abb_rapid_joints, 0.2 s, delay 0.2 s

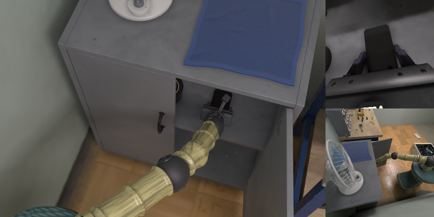R joints 37 99 36 40 3 8 -58, 785 -279 504, 72 0 -70, 1 -100 1, 72. Torso joints 518. Camera 13 -318 1968, 43 15 -89, 30 -95 -2
MoveAbsJ [37.3,99.0,35.6,39.5,2.9,8.3,-57.5], vmax, fine, tool0;
g_MoveTo 72.4;
Set_torso [518.4];

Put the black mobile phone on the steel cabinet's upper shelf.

MoveAbsJ [36.9,100.7,36.3,37.1,2.6,9.2,-58.2], vmax, fine, tool0;
g_MoveTo 62.4;
